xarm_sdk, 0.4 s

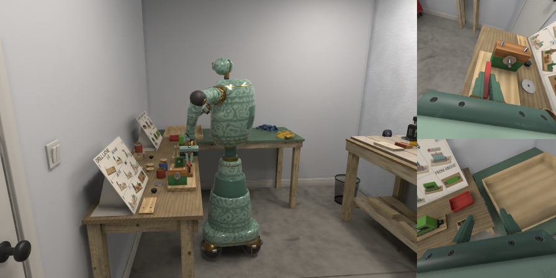R 441 -394 202, 75 16 -64, 21 -98 0, 58. L 60 619 99, -35 75 -56, 91 42 -1, 12. Base. Camera -584 1955 619, 35 -90 -24, -93 -36 -1
right.set_servo_cartesian([441.0, -394.5, 202.1, -179.7, -50.1, 11.8])
right.set_gripper_position(446)
left.set_servo_cartesian([60.4, 619.2, 98.9, -179.5, -55.8, 114.6])
left.set_gripper_position(90)
base.move(0.0, 0.0, 0.0)

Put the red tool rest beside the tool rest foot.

right.set_servo_cartesian([441.2, -394.8, 201.9, -179.7, -50.1, 11.8])
left.set_servo_cartesian([60.8, 619.2, 87.8, -179.1, -55.8, 114.3])
left.set_gripper_position(3)
